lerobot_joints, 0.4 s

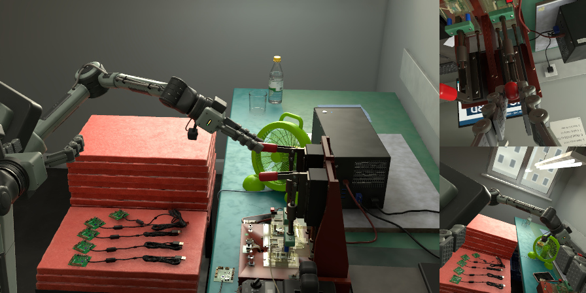R joints 68 40 0 127 -59 72 2, 319 -75 707, 6 100 -7, 99 -5 13, 116. L joints -48 126 67 100 72 -57 53, 713 277 546, 84 0 -54, 0 100 0, 16. Torso joints 293. Camera 709 -1026 1186, -6 89 -45, 100 7 0
{"right_j1.pos": 68.4, "right_j2.pos": 40.0, "right_j3.pos": -0.2, "right_j4.pos": 127.0, "right_j5.pos": -59.4, "right_j6.pos": 71.6, "right_j7.pos": 2.0, "right_grip.pos": 100, "left_j1.pos": -48.4, "left_j2.pos": 125.5, "left_j3.pos": 66.5, "left_j4.pos": 100.0, "left_j5.pos": 72.2, "left_j6.pos": -56.8, "left_j7.pos": 53.0, "left_grip.pos": 14, "t1.pos": 293.1}

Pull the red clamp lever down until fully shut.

{"right_j1.pos": 68.4, "right_j2.pos": 39.9, "right_j3.pos": -0.3, "right_j4.pos": 126.9, "right_j5.pos": -59.5, "right_j6.pos": 71.7, "right_j7.pos": 1.8, "right_grip.pos": 100, "left_j1.pos": -49.7, "left_j2.pos": 125.6, "left_j3.pos": 65.4, "left_j4.pos": 100.0, "left_j5.pos": 72.5, "left_j6.pos": -56.0, "left_j7.pos": 53.1, "left_grip.pos": 0, "t1.pos": 292.8}
